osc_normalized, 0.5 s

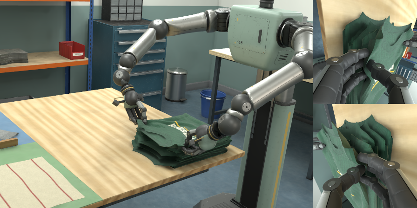R 654 -77 90, -4 75 -66, 3 -66 -75, 0, tips 0 -8 145, 23 -3 145, 0 10 148, -23 -4 144. L 641 212 91, 5 -75 -66, 4 -65 75, 2, tips 0 11 146, 23 -2 146, 0 -9 149, -23 1 145. Base. Camera 1627 1265 733, -58 -75 -32, -80 59 8

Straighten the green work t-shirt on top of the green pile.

[-0.002, 0.016, 0.012, 0.000, 0.000, 0.000, 0.55, 0.000, -0.206, 0.033, 0.000, 0.203, 0.015, 0.000, 0.176, 0.016, 0.000, 0.201, 0.016, 0.001, -0.014, 0.025, 0.000, 0.000, 0.000, 0.53, 0.000, 0.204, 0.032, 0.000, -0.171, 0.014, 0.000, -0.193, 0.015, 0.000, -0.167, 0.016, 0.000, 0.000, 0.000]
